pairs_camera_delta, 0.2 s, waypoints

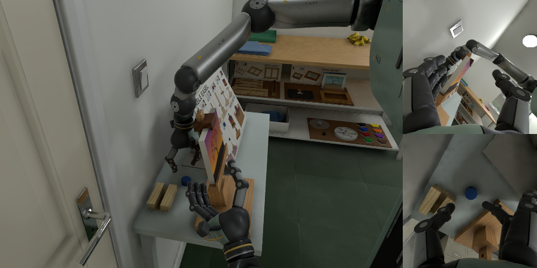R -55 103 1025, -1 84 54, 84 -28 45, 52, tips 0 -39 145, 23 98 133, 0 31 146, -23 101 131. L 30 101 692, -28 -82 50, 71 -53 -47, 90, tips 0 55 145, 23 -53 147, 0 -53 147, -23 -52 147. Base. Camera 727, 0 -84 -54

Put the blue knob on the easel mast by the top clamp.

R: position x=+1 y=+3 z=+3 rotation rx=+0.0 ry=+0.0 rz=-0.1 grip=+2 thumb thumb_x=+0 thumb_y=+2 thumb_z=+0 index index_x=+0 index_y=+4 index_z=-4 middle middle_x=+0 middle_y=+4 middle_z=+0 ring ring_x=+0 ring_y=+2 ring_z=-2 | L: position x=+0 y=+0 z=+0 rotation rx=+0.1 ry=+0.0 rz=+0.0 grip=+1 thumb thumb_x=+0 thumb_y=+0 thumb_z=+0 index index_x=+0 index_y=+0 index_z=+0 middle middle_x=+0 middle_y=+0 middle_z=+0 ring ring_x=+0 ring_y=+0 ring_z=+0 | base forward=+0 left=+0 turn_left=+0.0
